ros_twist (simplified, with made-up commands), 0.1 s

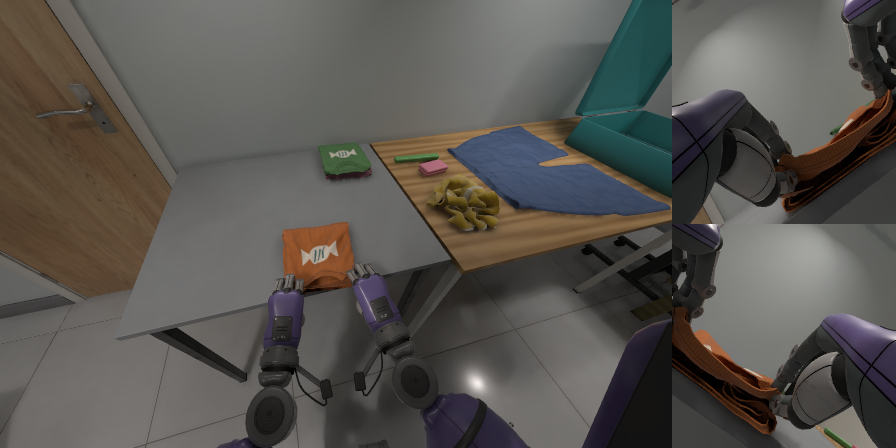R 423 -108 816, 81 7 -58, 57 13 81, 2, tips 16 41 123, 21 57 125, 4 58 125, -12 52 121. L 425 23 814, 81 -10 -58, -56 15 -81, 0, tips 15 -42 122, 21 -57 125, 4 -56 124, -13 -53 122. Base. Head -11 47. Camera 173 -16 1284, 67 -14 -73, -20 -98 0

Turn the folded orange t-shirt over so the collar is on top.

right_twist: {linear: {x: -0.031, y: -0.001, z: -0.007}, angular: {x: -0.04, y: -0.17, z: -0.02}}
right_gripper: {position: 0.000}
right_thumb: {thumb_x: 0.000, thumb_y: 0.000, thumb_z: 0.000}
right_index: {index_x: 0.000, index_y: 0.000, index_z: 0.000}
right_middle: {middle_x: 0.000, middle_y: 0.000, middle_z: 0.000}
right_ring: {ring_x: 0.000, ring_y: 0.000, ring_z: 0.000}
left_twist: {linear: {x: -0.026, y: 0.002, z: -0.010}, angular: {x: 0.01, y: -0.07, z: 0.00}}
left_gripper: {position: 0.000}
left_thumb: {thumb_x: 0.000, thumb_y: 0.000, thumb_z: 0.000}
left_index: {index_x: 0.000, index_y: 0.000, index_z: 0.000}
left_middle: {middle_x: 0.000, middle_y: 0.000, middle_z: 0.000}
left_ring: {ring_x: 0.000, ring_y: 0.000, ring_z: 0.000}
cmd_vel: {linear: {x: 0.000, y: 0.000}, angular: {z: 0.00}}
head: {pan: 0.00, tilt: 0.00}
